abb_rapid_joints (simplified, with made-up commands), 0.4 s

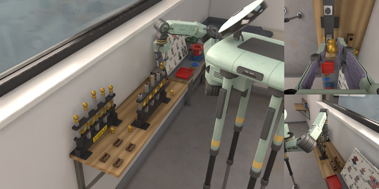R joints 54 117 -58 114 -56 111 -33, 571 55 270, 4 -13 -99, 97 26 1, 22. Torso joints 583. Base. Camera -439 1330 1096, 57 -62 -55, -74 -68 0
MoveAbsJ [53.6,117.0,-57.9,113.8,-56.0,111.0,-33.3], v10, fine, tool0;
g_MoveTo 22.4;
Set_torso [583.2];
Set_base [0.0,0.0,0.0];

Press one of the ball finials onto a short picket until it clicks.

MoveAbsJ [55.3,116.3,-57.0,115.0,-55.6,111.6,-33.4], v30, fine, tool0;
g_MoveTo 0.4;
